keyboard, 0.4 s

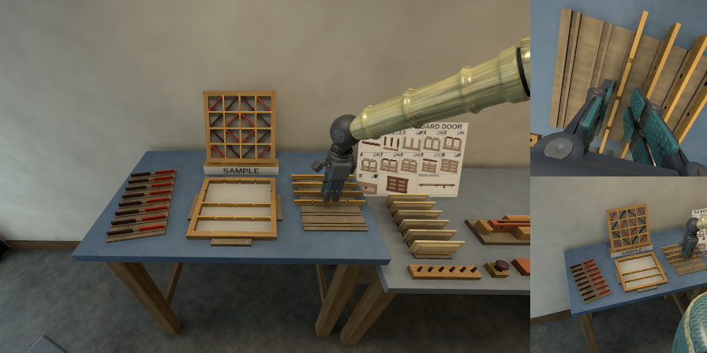R 214 540 556, -1 100 0, 2 0 100, 26. Base. Camera 604, 0 64 76, 100 0 0

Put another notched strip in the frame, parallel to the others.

> d4 f1 w1
